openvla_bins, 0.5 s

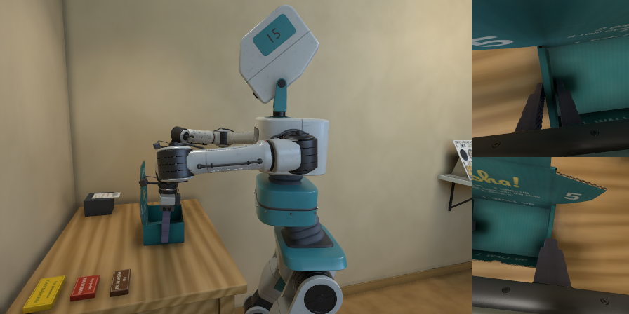R -292 156 1180, -23 97 11, -23 -16 96, 0. L -253 286 988, -9 99 13, -24 -15 96, 22. Base. Camera 468, 2 -99 -16

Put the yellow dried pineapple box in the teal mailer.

128 128 128 128 128 128 0 129 68 119 128 128 128 44 128 128 128
